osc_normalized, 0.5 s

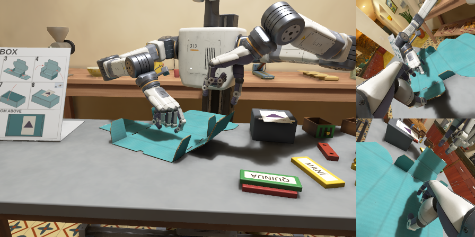R 548 72 21, -1 -2 -100, 15 99 -2, 36, tips 16 11 116, 15 80 113, 6 43 74, -10 40 66, -21 39 59. L 546 232 152, 6 -16 -99, -5 99 -16, 45, tips 15 -4 125, 15 -85 125, 6 -43 75, -10 -40 66, -22 -39 60. Base. Camera 1151 444 287, -83 -46 -31, -49 87 1

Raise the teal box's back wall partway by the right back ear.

[0.000, -0.001, -0.026, 0.000, 0.000, 0.000, 0.48, -0.003, 0.011, 0.007, -0.001, -0.018, -0.002, -0.006, -0.002, -0.002, 0.000, 0.005, 0.001, -0.003, 0.000, 0.005, -0.215, -0.102, -0.003, 0.023, -0.087, 0.018, 0.54, 0.001, -0.110, -0.001, 0.000, 0.059, 0.002, 0.000, 0.000, 0.000, 0.000, 0.000, 0.000, 0.000, 0.000, 0.000, 0.000, 0.000, 0.000]
